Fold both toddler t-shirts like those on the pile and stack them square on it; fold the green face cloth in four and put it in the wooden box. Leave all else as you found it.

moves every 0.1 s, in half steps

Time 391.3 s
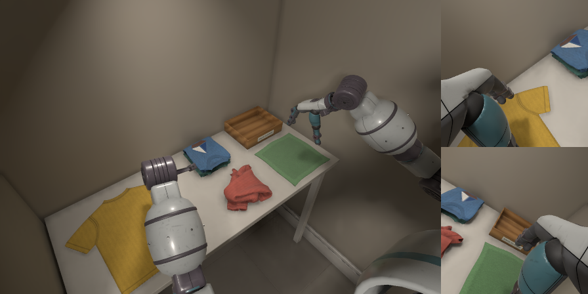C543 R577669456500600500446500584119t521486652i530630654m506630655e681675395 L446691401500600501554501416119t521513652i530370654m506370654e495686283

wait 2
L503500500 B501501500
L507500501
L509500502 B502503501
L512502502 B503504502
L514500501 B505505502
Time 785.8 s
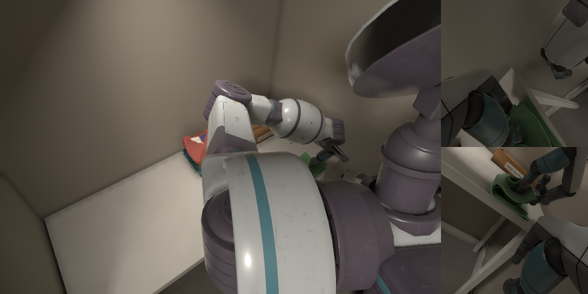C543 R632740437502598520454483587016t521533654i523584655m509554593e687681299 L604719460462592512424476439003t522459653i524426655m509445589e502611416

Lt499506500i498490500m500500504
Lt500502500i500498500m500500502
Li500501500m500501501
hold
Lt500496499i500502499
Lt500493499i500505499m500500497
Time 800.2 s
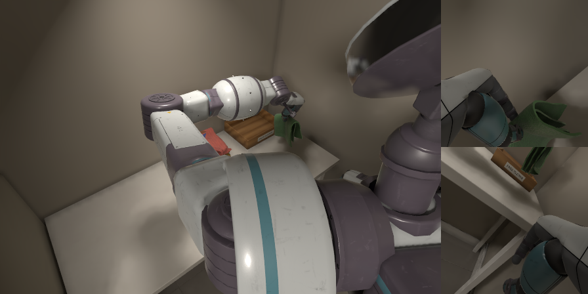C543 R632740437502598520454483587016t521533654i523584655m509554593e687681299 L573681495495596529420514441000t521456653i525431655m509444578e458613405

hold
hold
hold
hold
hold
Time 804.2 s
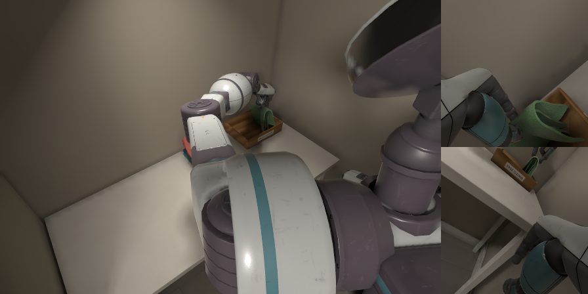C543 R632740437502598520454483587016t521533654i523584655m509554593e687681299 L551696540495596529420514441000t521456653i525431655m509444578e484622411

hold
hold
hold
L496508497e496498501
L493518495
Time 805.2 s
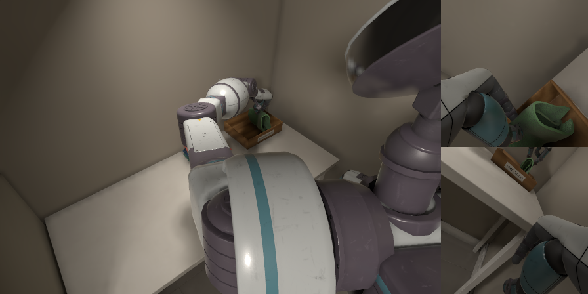C543 R632740437502598520454483587016t521533654i523584655m509554593e687681299 L548702537495596529420513441000t521456653i525431655m509444578e481624410

L486512487497500504500
L483514485497500504500
L482510487497500504500
L482510487497500504500
L484512487497500504500
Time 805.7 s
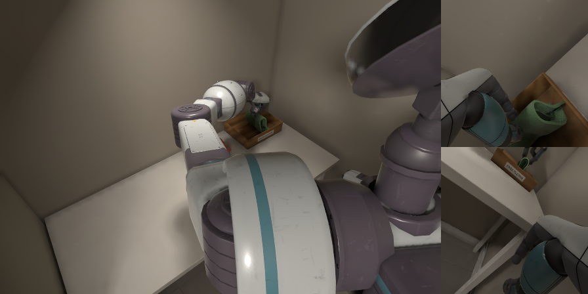C543 R632740437502598520454483587016t521533654i523584655m509554593e687681299 L544705534492596527420510441000t521456653i525431655m509444578e477625409

L486514487495500503500
L486516487495500503500
L486516489497500504500
L486518489497500504500
L488518490497500504500e496498499
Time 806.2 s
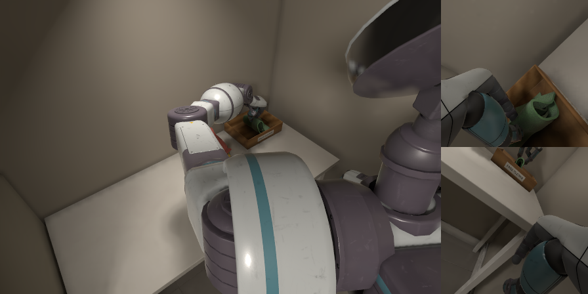C543 R632740437502598520454483587016t521533654i523584655m509554593e687681299 L540709531489596524420506440000t522456653i525431655m509444578e474625408

L489516492497500504500e498496500
L493510495
hold
hold
hold
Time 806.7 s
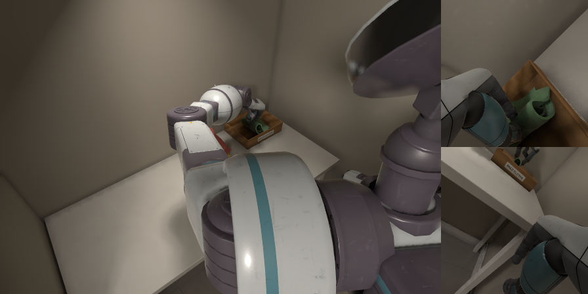C543 R632740437502598520454483587016t521533654i523584655m509554593e687681299 L538712529488597523420504440000t522456653i525431655m509444578e473625407

hold
hold
hold
L496504497500502502500
L493508495
L491512492498500502500
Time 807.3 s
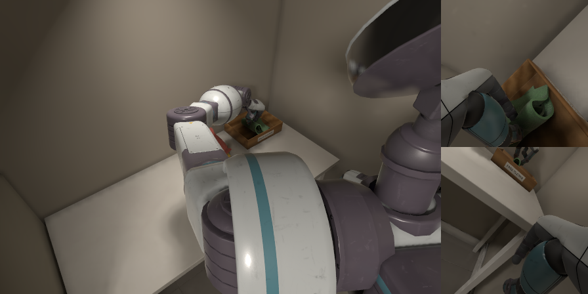C543 R632740437502598520454483587016t521533654i523584655m509554593e687681299 L538713529487596523419503441000t522456653i525431655m509444578e473625407

L489512492
L491510492
L489512492500500502500
L491512492
L491514494
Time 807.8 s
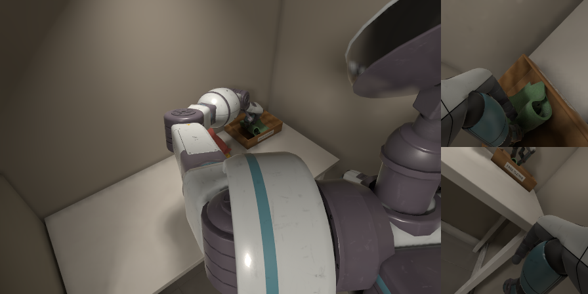C543 R632740437502598520454483587016t521533654i523584655m509554593e687681299 L535716527486597522420502441000t522456653i525431655m509444578e471626406

L493514495498500502500
L493514495
L495514495
L493516493500500502500
L497510495
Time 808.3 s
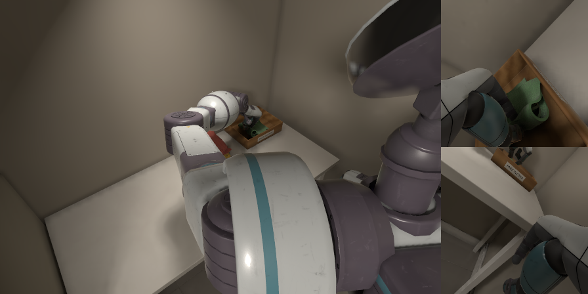C543 R632740437502598520454483587016t521533654i523584655m509554593e687681299 L534719525485597521420500440000t522456653i525431655m509444578e471628406

hold
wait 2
L498500500t502477491i504523491
L496500497t501486495i502512495m500500502
L494498497t500500499i499497499m500502508
L496498497t500508500i499488500m500502512
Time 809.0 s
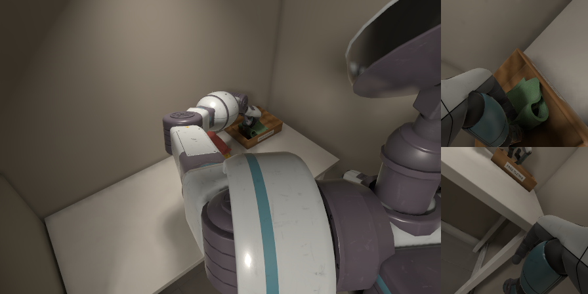C543 R632740437502598520454483587016t521533654i523584655m509554593e687681299 L533719525485597521420500440000t521457653i524430654m509445581e470628405

L496498497t500509500i498487500
L496500497t500509501i498488501m500500506
Lt500503500i499496500
Lm500500502
Lt500499500i500502500
hold
Lt500497500i500501500
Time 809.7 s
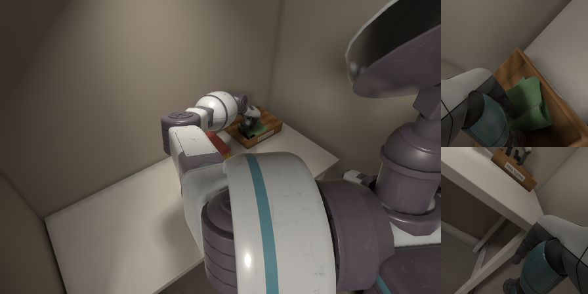C543 R632740437502598520454483587016t521533654i523584655m509554593e687681299 L532719524485597521420500440013t521466653i523418655m509446592e469628405

L500494500t501492499i501505499m500500497
L498484498i501506499m500501496
L496472497t500495499i500503499
L494466497t500499500m500500496e481474503
L498460498i500499500
